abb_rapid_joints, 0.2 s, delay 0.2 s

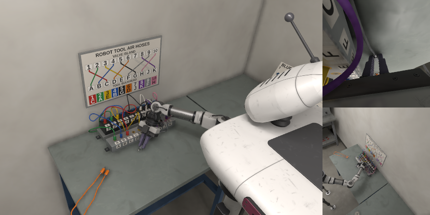R joints 41 77 -90 81 -69 80 100, 769 112 18, -24 50 -83, -89 -45 -1, 14. Torso joints 624. Base. Camera -145 543 1025, 69 -40 -60, -46 -88 6
MoveAbsJ [41.3,77.4,-90.3,81.4,-69.5,80.4,99.8], vmax, fine, tool0;
g_MoveTo 14.2;
Set_torso [623.7];
Set_base [0.0,0.0,0.0];

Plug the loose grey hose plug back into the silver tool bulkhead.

MoveAbsJ [42.4,79.7,-90.0,85.0,-69.4,81.5,101.4], vmax, fine, tool0;
g_MoveTo 0.1;
Set_base [-0.2,0.1,0.0];
